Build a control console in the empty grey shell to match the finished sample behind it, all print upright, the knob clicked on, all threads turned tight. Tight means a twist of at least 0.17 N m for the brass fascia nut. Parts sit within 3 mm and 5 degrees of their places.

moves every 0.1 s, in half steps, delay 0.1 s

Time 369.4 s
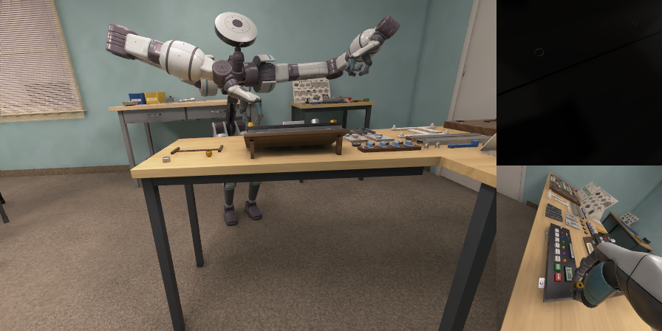C518 R499534499504600497586495450011t522541653i534570654m509574654e366442519 L646487580500600500600500499004t525459634i526425635m509446593e645470674

R500500500
hold
hold
hold
hold
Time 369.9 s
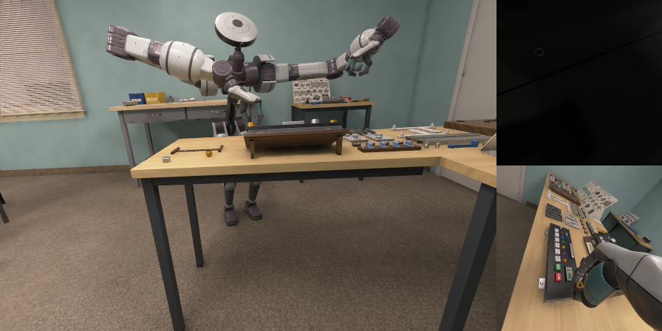C518 R499534499504600498586496449011t522541653i534570654m509574654e365444518 L646487580500600500600500499004t525459634i526425635m509446593e645470674

R500504500e499510498
R500508500e498518497
R499510498e493524497
R499512498e493524497
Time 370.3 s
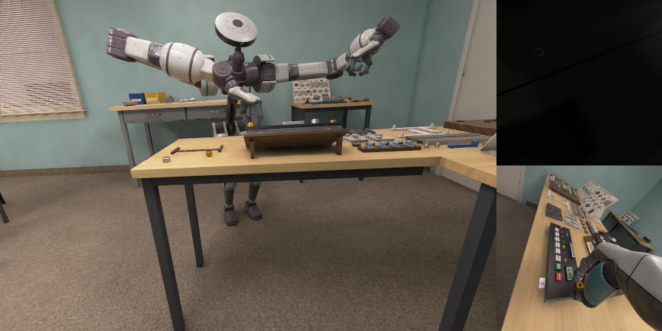C518 R499535499504600498586496449011t522541653i534570654m509574654e365445518 L646487580500600500600500499004t525459634i526425635m509446593e645470674

R500512500t500513497e498520497
R500512500498500501500
R500510500
R501512502
